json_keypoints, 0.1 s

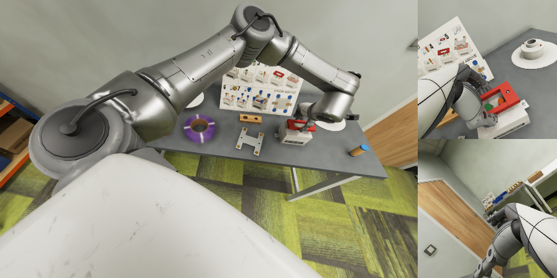R 378 -479 326, 94 30 -17, 31 -95 6, 104, tips 9 -10 133, 25 112 135, 7 113 135, -11 113 131. L 701 -41 111, 7 -10 -99, -86 -50 -1, 47, tips 13 -17 134, 26 -80 136, 6 -80 135, -11 -47 60. Base. Head 38 57. Camera 110 41 614, 43 34 -84, 62 -79 0
{"right": {"points": [265.2, -514.4, 346.8, 358.5, -420.1, 322.0, 397.2, -537.3, 330.0], "thumb": [8.8, -10.0, 133.1], "index": [24.9, 112.2, 134.9], "middle": [6.5, 112.7, 135.3], "ring": [-11.4, 113.1, 131.3]}, "left": {"points": [691.8, -28.5, 230.0, 672.0, -57.4, 110.5, 729.6, -23.7, 111.4], "thumb": [13.1, -17.1, 133.9], "index": [25.7, -80.0, 135.7], "middle": [6.2, -79.9, 134.9], "ring": [-10.9, -46.9, 60.1]}, "base": [0.0, 0.0, 0.000], "head": [0.664, 0.987]}

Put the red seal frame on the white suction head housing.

{"right": {"points": [265.3, -514.5, 346.5, 358.6, -420.1, 321.8, 397.3, -537.3, 329.9]}, "left": {"points": [691.9, -27.9, 227.9, 678.4, -53.1, 108.5, 723.0, -26.9, 109.2], "thumb": [18.1, -35.9, 131.0], "index": [25.5, -72.7, 134.4], "middle": [5.7, -68.1, 131.1], "ring": [-10.9, -47.0, 60.1]}, "base": [0.0, 0.2, 0.000], "head": [0.662, 0.987]}
